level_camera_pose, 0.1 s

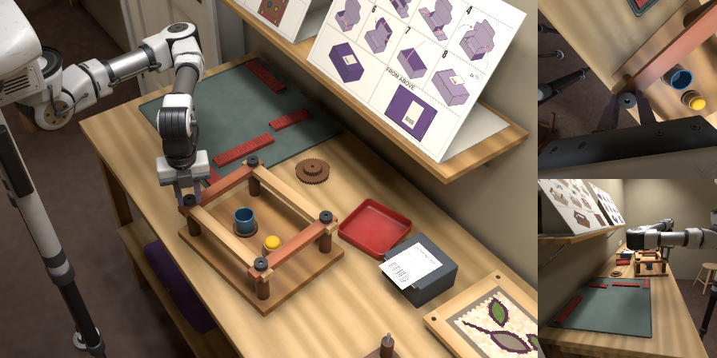R -229 1077 1030, 0 100 0, 98 0 18, 29. Base. Camera 2018, -3 70 71, 100 4 0
R443769508500600500598500518029 B500500500

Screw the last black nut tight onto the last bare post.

R443769508500600499598500519040
